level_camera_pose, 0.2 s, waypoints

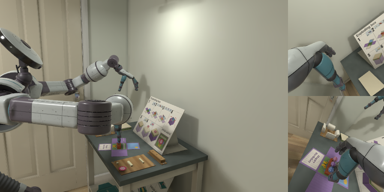R -149 520 1249, 0 100 2, -16 -2 99, 96, tips 21 0 153, 34 116 155, 9 116 154. L -122 302 1681, 0 100 0, -93 0 -36, 119, tips 22 14 152, 30 -130 154, 6 -130 154. Base. Camera 1400, 0 21 98, 100 -2 0
R463630562500600502484498599096t500500500i500500500m500500500 L470575670500600500407500464119t500500500i500500500m500500500 B500500500

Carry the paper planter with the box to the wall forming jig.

R464638562500600502484498599096i500500499 L470576670500600500407500464119
